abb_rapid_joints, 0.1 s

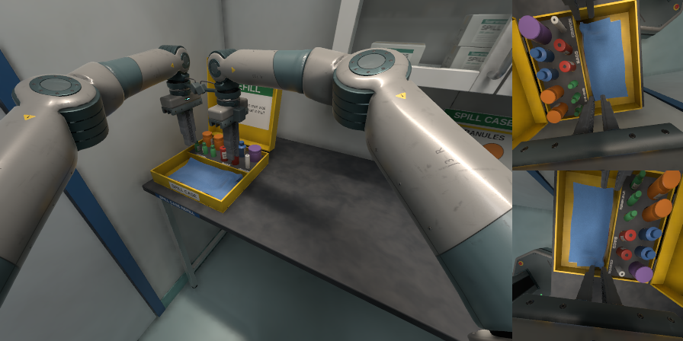R joints 110 -2 -108 53 -63 87 -7, 714 53 127, 0 0 -100, 85 -53 0, 15. L joints 105 12 -108 35 -70 94 79, 812 210 127, 0 1 -100, -85 53 1, 15. Torso joints 538. Base. Head -2 36. Camera 144 -2 479, 80 -3 -59, -4 -100 0
T_ROB_R: MoveAbsJ [109.8,-2.0,-108.1,53.3,-63.4,87.5,-6.7], vmax, fine, tool0;
T_ROB_R: g_MoveTo 15.3;
T_ROB_L: MoveAbsJ [105.2,12.2,-107.7,35.0,-70.1,94.2,79.4], vmax, fine, tool0;
T_ROB_L: g_MoveTo 15.2;
Set_torso [538.4];
Set_base [0.0,0.0,0.0];
Set_head [-2.1,36.0];

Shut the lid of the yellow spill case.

T_ROB_R: MoveAbsJ [109.7,-1.4,-108.0,53.7,-63.4,87.3,-6.8], vmax, fine, tool0;
T_ROB_L: MoveAbsJ [105.1,11.5,-107.8,34.2,-70.2,94.4,79.3], vmax, fine, tool0;
Set_base [2.0,-16.3,0.0];
